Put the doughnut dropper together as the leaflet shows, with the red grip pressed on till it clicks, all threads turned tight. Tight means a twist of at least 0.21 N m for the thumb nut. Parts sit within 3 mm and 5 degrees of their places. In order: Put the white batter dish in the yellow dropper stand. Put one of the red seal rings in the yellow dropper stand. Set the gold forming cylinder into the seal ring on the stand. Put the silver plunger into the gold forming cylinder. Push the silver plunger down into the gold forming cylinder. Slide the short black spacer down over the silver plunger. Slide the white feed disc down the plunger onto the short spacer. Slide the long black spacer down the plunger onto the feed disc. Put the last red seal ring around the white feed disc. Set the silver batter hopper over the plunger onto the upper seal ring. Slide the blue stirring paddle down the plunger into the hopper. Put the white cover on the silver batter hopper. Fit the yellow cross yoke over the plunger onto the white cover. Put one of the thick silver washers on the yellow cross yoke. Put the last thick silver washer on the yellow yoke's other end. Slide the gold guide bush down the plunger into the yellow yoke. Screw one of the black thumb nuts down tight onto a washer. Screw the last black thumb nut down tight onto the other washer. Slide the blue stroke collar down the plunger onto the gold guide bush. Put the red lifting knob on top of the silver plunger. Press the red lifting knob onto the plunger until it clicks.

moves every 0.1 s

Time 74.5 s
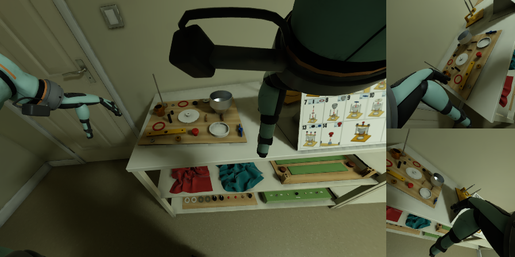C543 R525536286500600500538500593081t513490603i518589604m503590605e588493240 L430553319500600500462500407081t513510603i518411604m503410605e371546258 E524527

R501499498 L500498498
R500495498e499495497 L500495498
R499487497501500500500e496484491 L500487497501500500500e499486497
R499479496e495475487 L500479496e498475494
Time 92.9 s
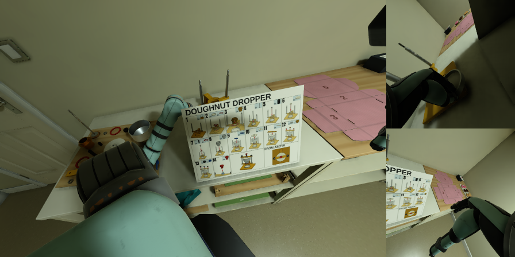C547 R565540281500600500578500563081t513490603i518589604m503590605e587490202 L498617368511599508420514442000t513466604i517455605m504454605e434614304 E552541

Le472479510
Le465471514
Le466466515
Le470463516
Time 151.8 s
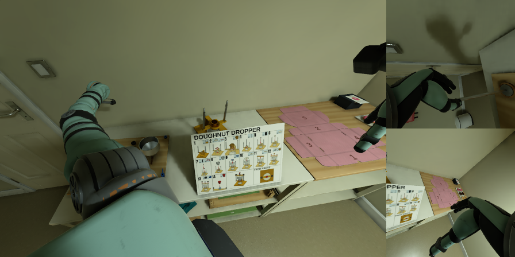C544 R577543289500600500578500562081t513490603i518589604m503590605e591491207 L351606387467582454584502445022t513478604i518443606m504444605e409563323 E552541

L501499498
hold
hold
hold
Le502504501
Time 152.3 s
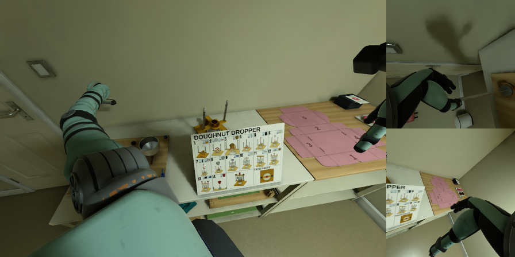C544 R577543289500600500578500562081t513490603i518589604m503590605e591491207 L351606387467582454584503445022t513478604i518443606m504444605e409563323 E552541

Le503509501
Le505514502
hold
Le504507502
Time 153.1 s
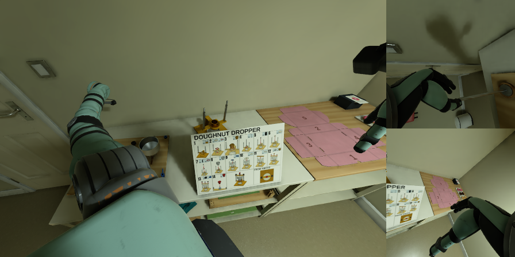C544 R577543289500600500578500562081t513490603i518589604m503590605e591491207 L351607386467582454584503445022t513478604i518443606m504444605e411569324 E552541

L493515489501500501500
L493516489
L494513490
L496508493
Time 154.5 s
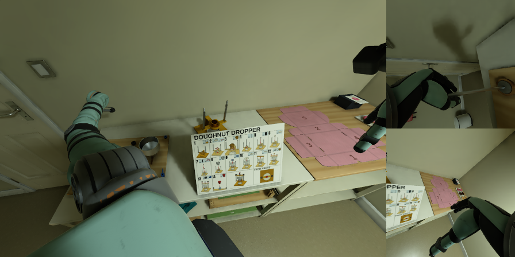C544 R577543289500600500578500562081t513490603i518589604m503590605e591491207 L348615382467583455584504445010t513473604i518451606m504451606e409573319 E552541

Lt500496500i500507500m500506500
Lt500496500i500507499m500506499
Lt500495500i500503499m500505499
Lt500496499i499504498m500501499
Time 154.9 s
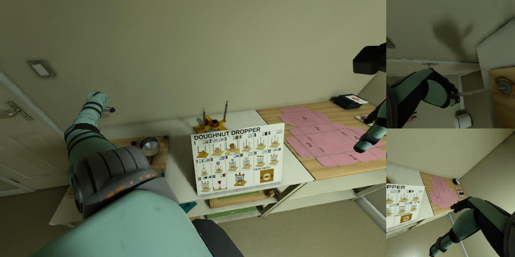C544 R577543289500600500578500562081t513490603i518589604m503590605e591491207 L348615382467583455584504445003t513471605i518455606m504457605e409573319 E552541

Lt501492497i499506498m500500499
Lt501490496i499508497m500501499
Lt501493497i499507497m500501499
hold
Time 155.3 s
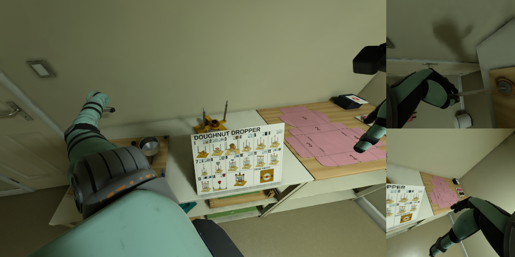C544 R577543289500600500578500562081t513490603i518589604m503590605e591491207 L348615382467583455584504445002t512470604i518455606m504456604e409573319 E552541

Li499506498
hold
hold
hold
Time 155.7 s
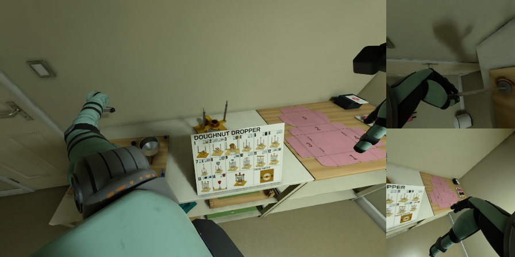C544 R577543289500600500578500562081t513490603i518589604m503590605e591491207 L348615382467583455584504445002t513470604i518455606m504456604e409573319 E552541

L501491498
L501485498
L500485498
L501488498
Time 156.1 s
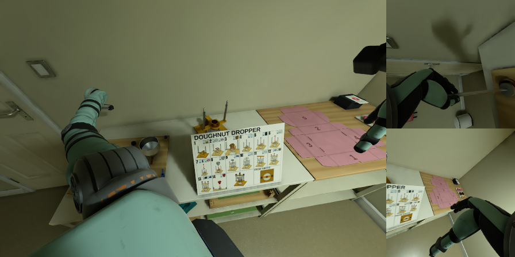C544 R577543289500600500578500562081t513490603i518589604m503590605e592491206 L348611382467583455583504445002t513470604i518455606m504456604e408572319 E552541

L501491498t501491497i500507497
L501493498t501490497i499508497
Lm500502500
Li499508497
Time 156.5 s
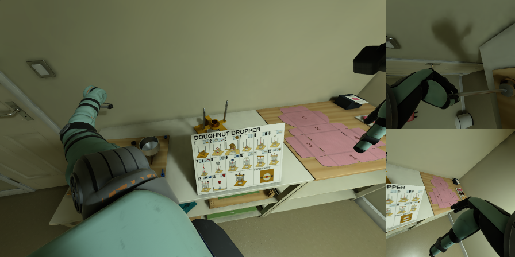C544 R577543289500600500578500562081t513490603i518589604m503590605e591491206 L348609382467583455584504445001t513469604i517455606m504456605e407571318 E552541

Lm500502499
hold
L501496498
L503491497500501500500
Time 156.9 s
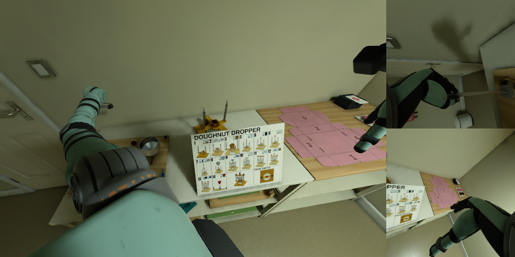C544 R577543289500600500578500562081t513490603i518589604m503590605e592491206 L348608382466583455583504445001t513469604i518455606m504457604e407571318 E552541

L507486497500503500500
L513483496500505500500
L518481496500506500500
L525479496500509500500e491504484
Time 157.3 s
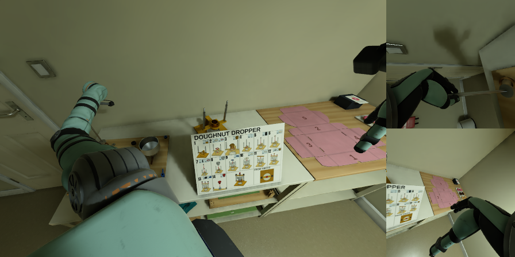C544 R577543289500600500578500562081t513490603i518589604m503590605e592491206 L354601381462583458578504438001t513469604i518455606m504457604e404572313 E552541

L532477496499511500500e492504484
L539477495499513500500e494507486
L545479496500514499500e497509489
L550483497500515499500e500511492
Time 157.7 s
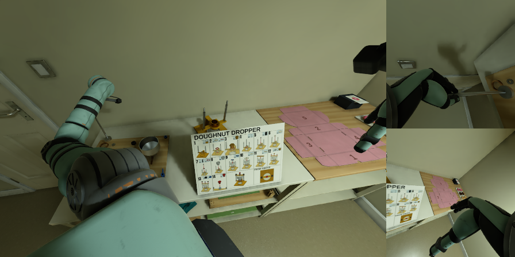C544 R577543289500600500578500562081t513490603i518589604m503590605e591491207 L372593380454583467564504423001t513469604i518455606m504457604e401576306 E552541

L553487498499516500500e502510496
L555490499499517500500e503509499
L555492499499516499500e505508503
L555492499499516499500e506507506
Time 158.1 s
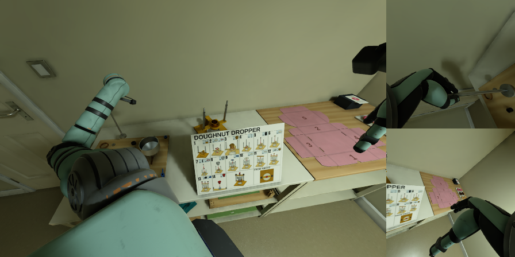C544 R577543289500600500578500562081t513490603i518589604m503590605e591491207 L395589381447582479542504409001t513469604i518455606m504457604e402580305 E552541

L555492499499516499500e506504508
L555493498499516499500e506501511
L555492498500516499500
L555492499500516499500
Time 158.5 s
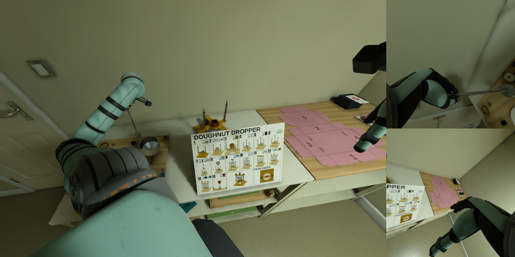C544 R577543289500600500578500562081t513490603i518589604m503590605e591491207 L419586381443582492519504402001t513469604i518455606m504457604e404580309 E552541

L555492499499516499500
L554492498499516499500
L554492498500516499500
L555492498500517499500
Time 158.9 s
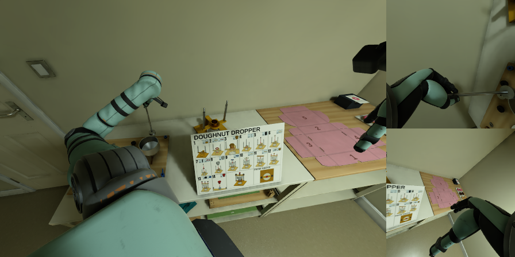C544 R577543289500600500578500562081t513490603i518589604m503590605e591491207 L443584382443582506494503400001t513469604i518455606m504457604e408576317 E552541

L555492498499517499500
L554491498500516499500e519486525
L554491499500516499500t502490497i499510496m500501500
L554492499500517499500
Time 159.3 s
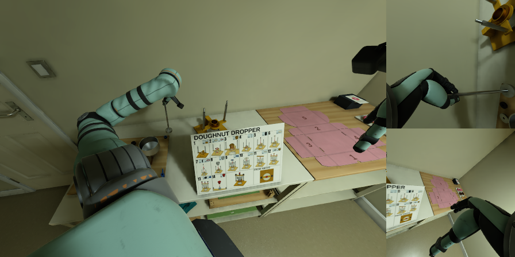C544 R577543289500600500578500562081t513490603i518589604m503590605e591491207 L467582382446582520470503405001t513469604i518455606m503456605e415569328 E552541

L554493499500517499500
L554493500500516499500e526484523
L554494501499515499500e530487523
L554497502499513499500e533494522
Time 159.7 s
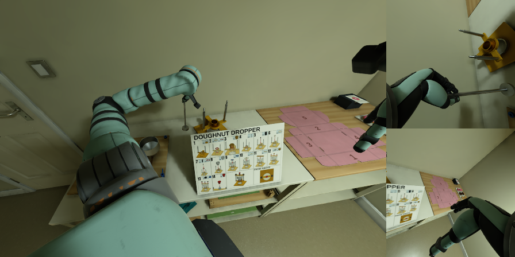C544 R577543289500600500578500562081t513490603i518589604m503590605e591491207 L490580384451582531449502414001t513469604i518455606m503457605e426561339 E552541

L553499504500512499500e537508520
L552500508500511499500e542518518
L551502511500510499500e543524514
L547503516501508499500
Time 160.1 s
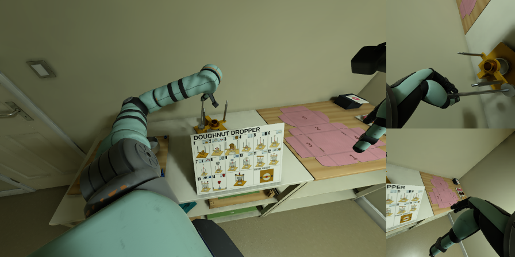C544 R577543289500600500578500562081t513490603i518589604m503590605e591491207 L513582389457582537437502422001t513469604i518455606m503457605e444567347 E552541

L541504520501506499500
L534505520500505499500
L527504519501504499500
L520503520
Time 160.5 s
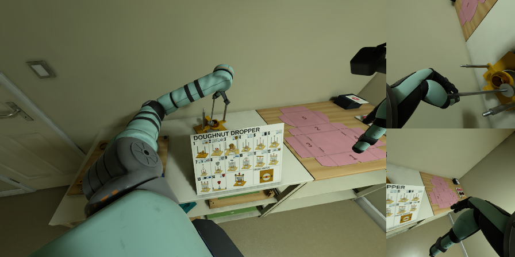C544 R576543289500600500578500562081t513490603i518589604m503590605e590491207 L526585399459582540432502426001t513469604i518455606m503457605e459572349 E552541

L514502520501502500500
L508501516
L503500511
L500498506
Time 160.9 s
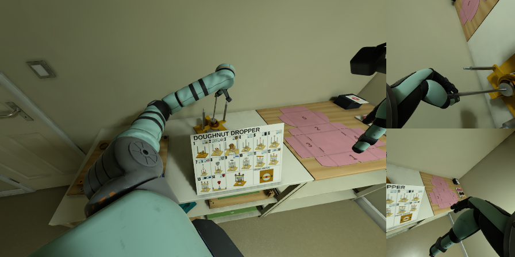C544 R576543289500600500578500562081t513490603i518589604m503590605e590491206 L529587405460582541431502427001t513469604i518455606m503457605e464572350 E552541

L500498502
L500498500
hold
hold
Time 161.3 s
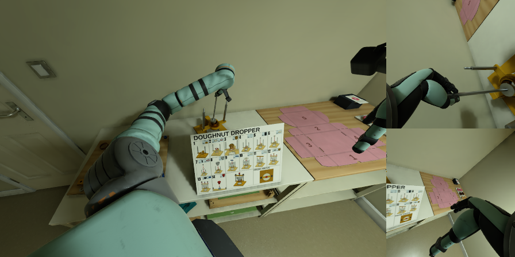C544 R576543289500600500578500562081t513490603i518589604m503590605e591491207 L529587406460582541431503427001t513469604i518455606m503457605e464572350 E552541

hold
hold
hold
L499497498
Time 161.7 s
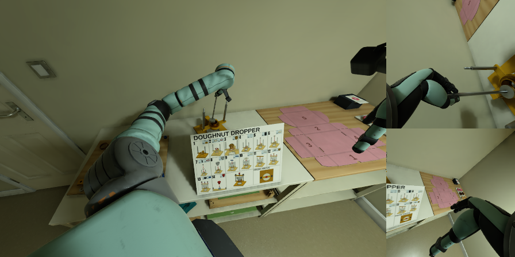C544 R576543289500600500578500562081t513490603i518589604m503590605e590491206 L529587406460582541431503427001t513469604i518455606m503457605e464572350 E552541

hold
L499497498
hold
hold
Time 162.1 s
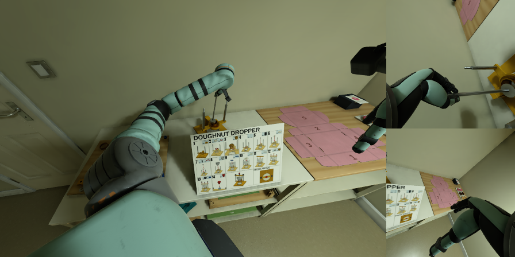C544 R576543289500600500578500562081t513490603i518589604m503590605e590491207 L529587406460582541431503427001t513469604i518455606m503457605e463572350 E552541

hold
hold
L500497498
hold
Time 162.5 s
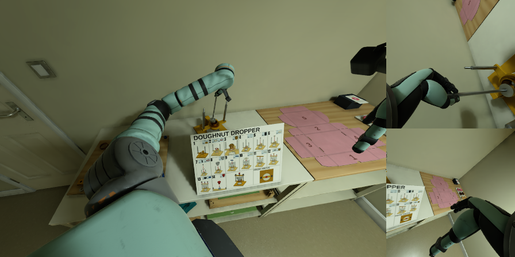C544 R576543289500600500578500562081t513490603i518589604m503590605e590491206 L529587406460582541431503427001t513469604i518455606m503457605e463572350 E552541

hold
L502499498
L504500499
L503500499
